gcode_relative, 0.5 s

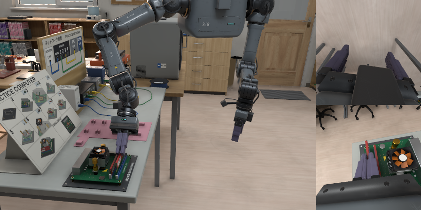R 553 -560 865, 72 -27 -63, -35 -94 0, 5. L 389 -17 779, 1 -12 -99, 77 -63 9, 94. Base. Camera 1375 -647 1360, -90 24 -37, 25 97 1

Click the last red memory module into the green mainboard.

T1 G91 G1 X0.2 Y0.9 Z-6.4 A0.0 B0.0 C0.0 S0.0
